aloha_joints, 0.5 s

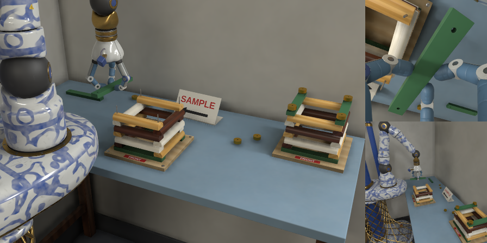R joints -47 5 -39 137 6 40 -94, 347 47 980, 0 1 -100, -12 99 1, 25, tips 0 -25 133, 14 11 131, -15 11 131. Torso joints 563. Base. Camera -430 -826 1463, 70 55 -46, 61 -79 0
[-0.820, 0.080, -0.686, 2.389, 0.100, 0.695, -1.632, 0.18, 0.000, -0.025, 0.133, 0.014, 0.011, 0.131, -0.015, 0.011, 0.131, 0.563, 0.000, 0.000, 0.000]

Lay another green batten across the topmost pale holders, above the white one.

[-0.784, 0.044, -0.704, 2.418, 0.043, 0.695, -1.738, 0.07, 0.000, -0.021, 0.130, 0.013, 0.008, 0.129, -0.014, 0.007, 0.130, 0.563, 0.000, 0.000, 0.000]
